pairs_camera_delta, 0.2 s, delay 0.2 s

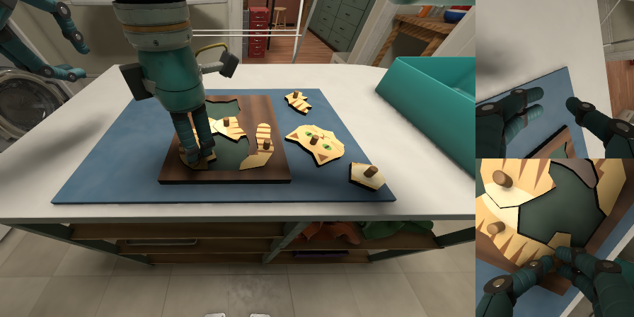R -74 -17 265, -1 66 75, 55 63 -55, 2, tips 0 -10 145, 12 9 147, -12 9 147. L -286 -177 277, -1 5 100, 30 -95 5, 26, tips 0 22 146, 12 -21 147, -12 -21 147. Base. Head 0 50. Camera 239, 0 -64 -77

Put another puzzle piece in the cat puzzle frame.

R: position x=-1 y=-3 z=-4 rotation rx=+0.0 ry=-0.3 rz=-0.4 grip=+25 thumb thumb_x=+0 thumb_y=-12 thumb_z=+0 index index_x=+0 index_y=+12 index_z=+0 middle middle_x=+0 middle_y=+13 middle_z=+0 | L: grip=+1 thumb thumb_x=+0 thumb_y=+0 thumb_z=+0 index index_x=+0 index_y=+0 index_z=+0 middle middle_x=+0 middle_y=-1 middle_z=+0
